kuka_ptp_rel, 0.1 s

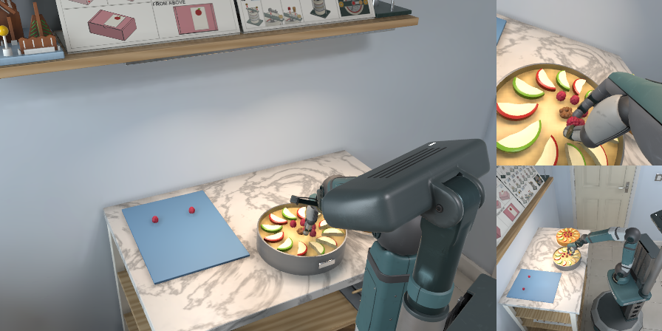R joints 39 -8 128 20 21, 420 -263 90, 19 11 -97, 56 -83 2, 6, tips 16 32 124, 15 63 126, 6 44 71. Torso joints 470. Base. Camera -200 635 894, 59 -63 -50, -72 -69 1

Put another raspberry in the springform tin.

PTP_REL {A1 0.00, A2 0.63, A3 0.63, A4 -1.25, A5 0.00}
GRIP(3.7)
